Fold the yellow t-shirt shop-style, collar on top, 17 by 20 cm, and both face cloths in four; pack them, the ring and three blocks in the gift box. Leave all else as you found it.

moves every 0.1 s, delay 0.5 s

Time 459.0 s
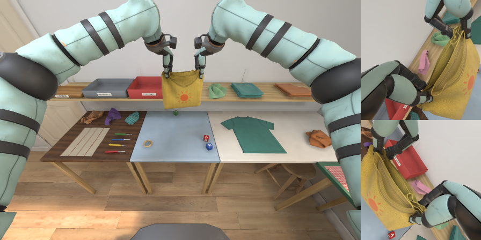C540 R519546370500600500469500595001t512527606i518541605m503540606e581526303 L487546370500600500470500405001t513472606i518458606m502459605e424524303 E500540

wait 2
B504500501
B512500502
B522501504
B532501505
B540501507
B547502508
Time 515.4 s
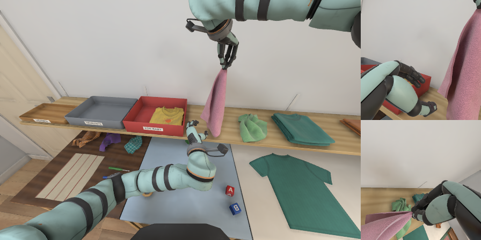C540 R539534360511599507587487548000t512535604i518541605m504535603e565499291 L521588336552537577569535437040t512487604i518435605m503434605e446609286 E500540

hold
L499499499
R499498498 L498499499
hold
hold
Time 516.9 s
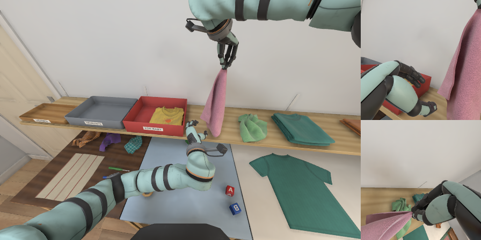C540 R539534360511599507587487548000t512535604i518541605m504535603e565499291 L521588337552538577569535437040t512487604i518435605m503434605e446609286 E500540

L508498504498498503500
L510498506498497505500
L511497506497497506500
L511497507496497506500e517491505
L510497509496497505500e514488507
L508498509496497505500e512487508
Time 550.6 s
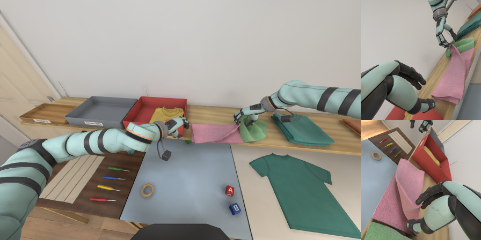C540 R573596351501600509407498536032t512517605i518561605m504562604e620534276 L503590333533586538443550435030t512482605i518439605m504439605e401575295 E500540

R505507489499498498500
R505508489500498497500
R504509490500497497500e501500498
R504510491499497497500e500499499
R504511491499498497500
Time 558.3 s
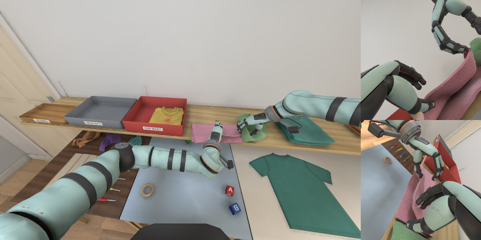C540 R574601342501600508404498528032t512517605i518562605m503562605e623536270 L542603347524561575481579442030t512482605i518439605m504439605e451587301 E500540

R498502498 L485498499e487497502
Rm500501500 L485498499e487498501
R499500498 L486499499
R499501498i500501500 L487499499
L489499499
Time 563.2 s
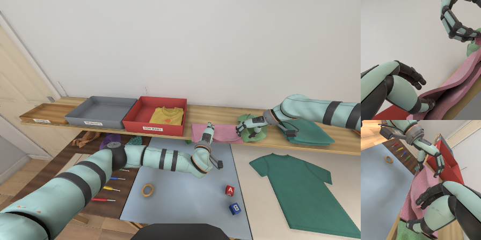C540 R574605342501600508404498528032t512517605i518561605m503562605e624537271 L534608349525561575481579442030t512482605i518439605m504439605e443588302 E500540

L488499499500499500500e491497501
L490498500
L493498500
hold
hold
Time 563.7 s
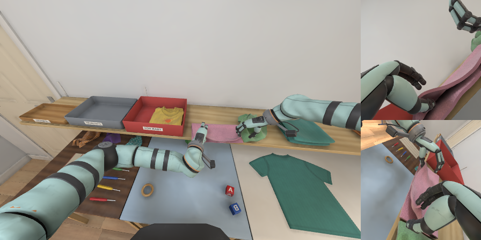C540 R574605342501600508404498528032t512517605i518561605m503562605e624537271 L527608349525562575480579442030t512482605i518439605m504439605e437588302 E500540

hold
L498499496
R499500498 L497499493
R499501498 L496498491
R500501498 L495497488
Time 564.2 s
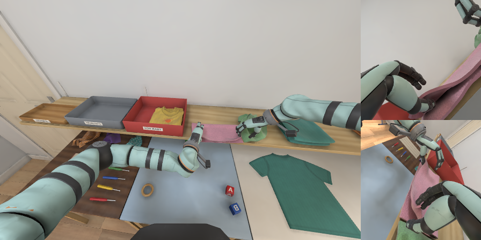C540 R574605342501600508404498528032t512517605i518561605m503562605e624537271 L523608350524562575481579441030t512482605i518439605m504439605e434587302 E500540

R500501498 L495498486
R500501498501500499500 L495499486
R500501498 L495498485e496503498
R500502498 L495498485
R500502499 L495498486
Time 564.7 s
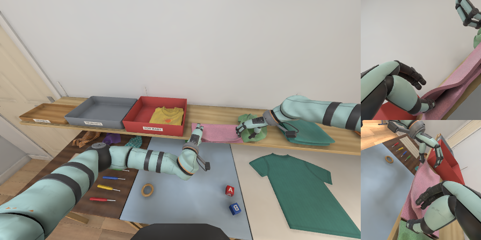C540 R574606341501600508404498528032t512517605i518561605m503562605e624537271 L522608347524562575481579441030t512482605i518439605m504439605e433588301 E500540

R500501499 L495498488
R500500498 L496499490
L497499492
R499499499e498498503
hold
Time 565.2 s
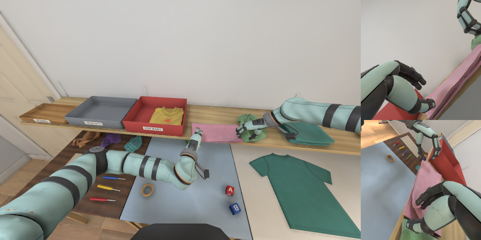C540 R575608341501600509404499528032t512517605i518561605m503562605e624538271 L520608339524562575481579441030t512482605i518439605m504439605e430592299 E500540

hold
hold
Rm500511500
Rm501515502
Rm501515502
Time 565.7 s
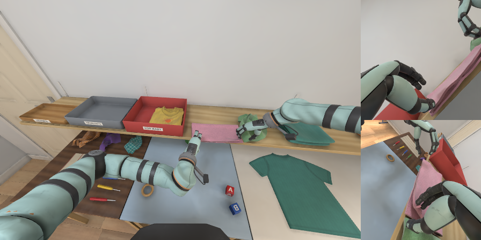C540 R576608341501600509404499528032t512517605i518561605m503562605e624537271 L519608336524562575481579441030t512482605i518439605m504439605e429594298 E500540

Ri500501500m500514500
Rm500511498
hold
hold
hold
hold
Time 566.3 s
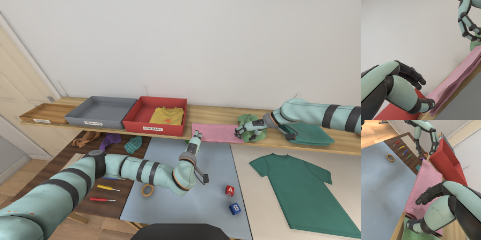C540 R575608341501600509404499528040t512517605i518561605m504578607e624537271 L519608336524562575481579441030t512482605i518439605m504439605e429594298 E500540

R498496500499499498500t500499500m500494500
R497494502499498496500m500488500
R495492505498496494500m500488500
R494492508496495493500m500488500
R494494510496495491500m500488500
R494495511496494490500t501502500i500499500m499500500
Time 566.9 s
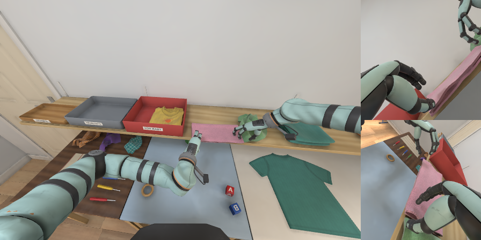C540 R575608341502600509404499528044t512517605i518562605m504586605e623537271 L519608336524562575481579441030t512482605i518439605m504439605e429594298 E500540

R495497512496494490500t501508498i500495499m500501500
R496500512496494491500t500499500i500501500m500496500
R496503513496494493500t500498500m500495500
R497506512496495495500m500495500
R498507509497496496500t500499500i499500500m500500499
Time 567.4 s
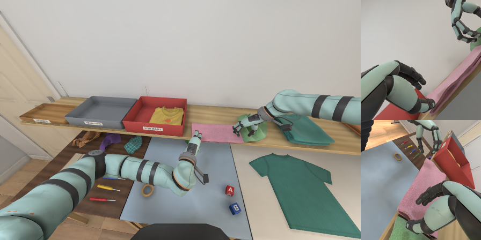C540 R574606345512599504403511520037t512516605i518562605m504570605e619535278 L519608336524562575481579441030t512482605i518439605m504439605e429594298 E500540

R498506507498497497500t500499500i499500500m500497500
Ri500500501
Ri501500500
hold
hold
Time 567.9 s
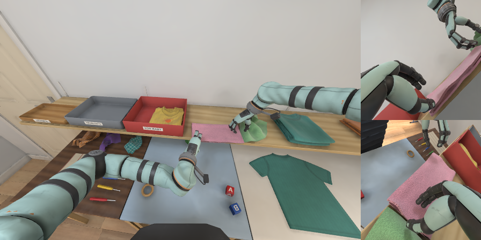C540 R573608352527596498404527507035t513517604i518563605m503565605e608537291 L519608336524562575481579441030t512482605i518439605m504439605e430594298 E500540

R499499499
hold
hold
R499499499
R499500498
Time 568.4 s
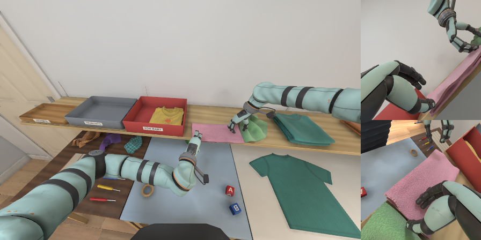C540 R573609354529596497404529505033t513516604i518562605m503563605e607538292 L519608336524562575481579441030t512482605i518439605m504439605e430594298 E500540

hold
hold
R499499499
hold
R499499499
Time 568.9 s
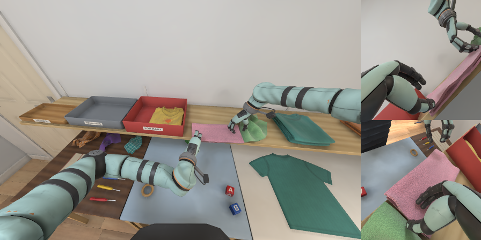C540 R573610354529596497404529505033t513516604i518562605m503563605e607538292 L519608336524562575481579441030t512482605i518439605m504439605e430594298 E500540

R499499499
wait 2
R498499498
R496499498
R494499499
R493498499
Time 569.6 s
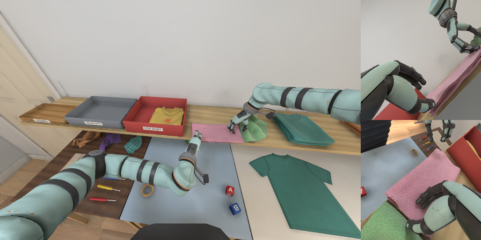C540 R573610354529596497404529505033t513516604i518562605m503563605e607539292 L519608336524562575481579441030t512482605i518439605m504439605e430594298 E500540

R493498499
R493499499
R493499499
R493499498
R493499498
R494499499
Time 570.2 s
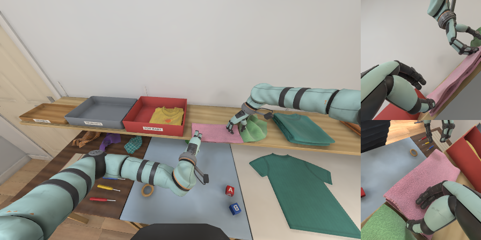C540 R570610354529596497404529505033t513516604i518562605m503563605e606539293 L519608336524562575481579441030t512482605i518439605m504439605e430594298 E500540

R494499499
Ri499501500
R498498499
hold
hold
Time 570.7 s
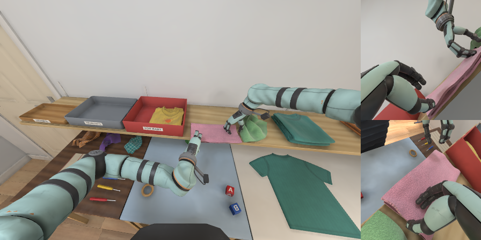C540 R567611354529596497404529505033t513516604i518562605m503562605e605539294 L519608336524562575481579441030t512482605i518439605m504439605e430594298 E500540

R499499499500500502500t500498500i500503500m500503500
R500499499501500504500i500504500
R501500499501500506500t500498500
R501500499501501509500e510515494
R501500498501501510500e512520493
R502501498501501511500
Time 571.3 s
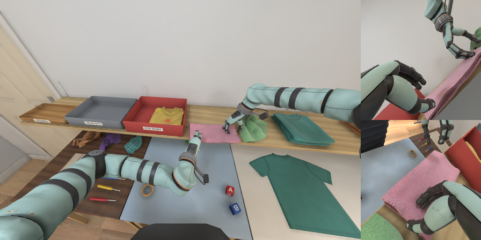C540 R567611354528596497404528505033t513516604i517562605m503562605e605539294 L519608336524562575481579441030t512482605i518439605m504439605e430594298 E500540

R501501499502500512500e510521493 Le500499501
R501501499502500512500i501500501
R502501499501501510500e507520493
R501501499501501509500e506521493
R501500499501500508500
